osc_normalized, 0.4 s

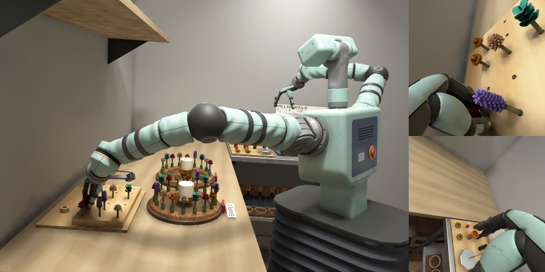R 456 -362 310, 0 0 -100, 100 0 0, 81, tips 13 -10 103, 18 89 104, 3 90 105. L 479 646 44, 10 16 -98, -98 19 -7, 3, tips 13 -31 104, 20 -46 105, 5 -49 104. Base. Camera -383 1085 454, 67 -71 -20, -72 -69 7

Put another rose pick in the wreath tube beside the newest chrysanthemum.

[0.000, 0.000, 0.000, 0.000, 0.000, 0.000, -1.00, 0.000, 0.000, 0.000, 0.000, 0.000, 0.000, 0.000, 0.000, 0.000, 0.006, -0.001, 0.303, 0.000, 0.000, 0.000, 0.95, 0.001, -0.006, 0.002, 0.000, 0.000, 0.000, 0.000, 0.007, 0.001, 0.000, 0.000, 0.000]
